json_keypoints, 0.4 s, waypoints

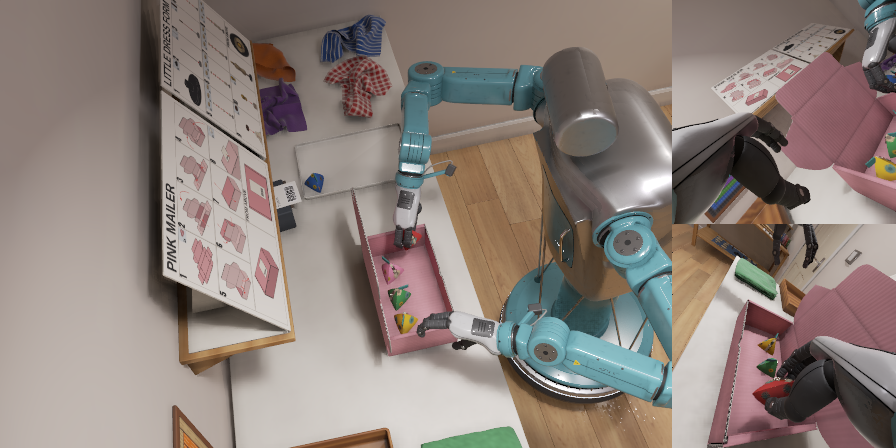R 525 -4 910, 0 0 -100, 51 86 -1, 31, tips 15 23 124, 21 69 125, 4 68 126. L 527 309 992, 52 -24 -82, -74 35 -57, 66, tips 15 -7 125, 21 -87 126, 4 -87 125. Base. Camera 681 882 2213, 1 -59 -80, -98 15 -12
{"right": {"points": [525.1, -3.2, 1029.6, 511.5, -25.5, 909.7, 537.5, 17.9, 909.4], "thumb": [15.2, 23.3, 124.3], "index": [21.0, 69.5, 124.6], "middle": [3.8, 68.3, 125.8]}, "left": {"points": [465.2, 337.7, 1091.0, 495.4, 323.9, 968.0, 559.1, 294.0, 1016.9], "thumb": [15.4, -6.6, 124.7], "index": [21.2, -87.3, 125.6], "middle": [4.2, -87.3, 125.1]}, "base": [0.0, 0.0, 0.000]}

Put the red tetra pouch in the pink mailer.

{"right": {"points": [519.9, 115.5, 1022.9, 511.7, 100.3, 902.8, 528.6, 131.2, 902.9], "thumb": [15.0, 28.7, 123.2], "index": [20.9, 68.6, 124.8], "middle": [4.0, 63.7, 124.5]}, "left": {"points": [465.0, 337.8, 1090.8, 495.2, 323.9, 967.7, 559.2, 293.8, 1016.9], "thumb": [15.5, -6.3, 124.7], "index": [21.2, -87.5, 125.6], "middle": [4.2, -87.5, 125.2]}}
